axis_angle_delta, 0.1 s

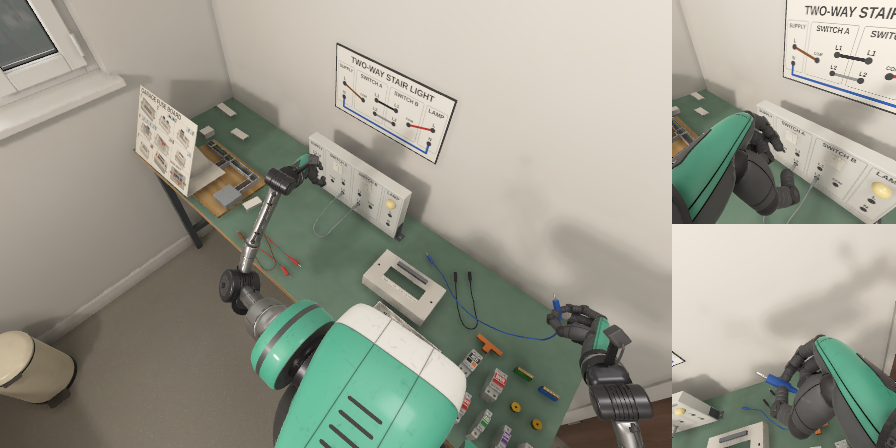R 443 -177 443, 31 77 -56, 91 -41 -5, 1, tips 19 34 106, 19 55 108, 7 45 62, -11 43 55, -22 42 50. L 461 520 343, 59 -30 -75, -57 -81 -13, 14, tips 17 -26 107, 17 -67 108, 6 -43 74, -10 -40 66, -22 -39 60. Base. Camera -102 -26 1146, 45 39 -80, 68 -74 2

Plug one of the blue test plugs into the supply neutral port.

right position: 0.0 0.2 0.0; rotation: -1.00 0.08 0.01 0.1; gripper: 0.0; thumb: 0.1 0.6 -0.3; index: 0.1 -0.5 -0.3; middle: 0.0 -0.1 0.1; ring: 0.1 0.0 0.0; little: 0.1 -0.1 0.1
left position: 0.0 0.2 -0.1; rotation: -1.00 0.04 0.00 0.1; gripper: 1.4; index: 0.0 0.0 0.0; middle: 0.0 0.0 0.0; ring: 0.0 0.0 0.0; little: 0.0 0.0 0.0
base: 0.0 0.9 0.0
